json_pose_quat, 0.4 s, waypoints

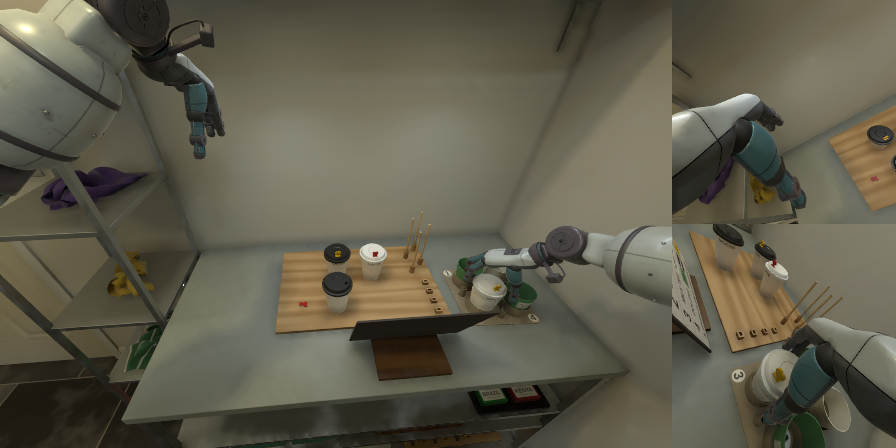R 633 -550 112, 1 -3 -100, 79 61 -1, 109, tips 22 -7 153, 34 123 154, 9 123 155. L 743 196 561, 0 0 -100, -100 0 0, 119, tips 22 14 152, 30 -130 154, 6 -130 154. Base. Camera 138 -11 748, 81 -10 -58, -12 -99 0
{"right": {"position": [0.633, -0.550, 0.112], "rotation": [0.011, 0.442, 0.897, -0.012], "gripper": 0.109, "thumb": [0.022, -0.007, 0.153], "index": [0.034, 0.123, 0.154], "middle": [0.009, 0.123, 0.155]}, "left": {"position": [0.743, 0.196, 0.561], "rotation": [0.001, -0.707, 0.707, 0.002], "gripper": 0.119, "thumb": [0.022, 0.014, 0.152], "index": [0.030, -0.130, 0.154], "middle": [0.006, -0.130, 0.154]}, "base": [0.000, 0.000, 0.000]}

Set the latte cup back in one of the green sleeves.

{"right": {"position": [0.637, -0.544, 0.166], "gripper": 0.110, "thumb": [0.022, -0.008, 0.153]}}
